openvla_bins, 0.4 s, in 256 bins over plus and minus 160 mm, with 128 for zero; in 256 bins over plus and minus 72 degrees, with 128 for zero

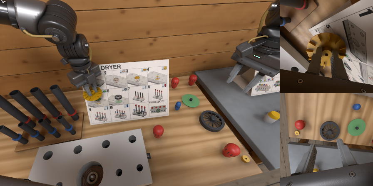R 326 -30 401, 0 69 72, -52 -62 59, 44. L -211 -7 537, 0 69 73, 63 -56 54, 20. Base. Camera 578, 0 -68 -73

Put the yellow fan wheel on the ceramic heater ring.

128 128 128 128 128 128 102 128 128 128 128 128 128 0 66 126 133
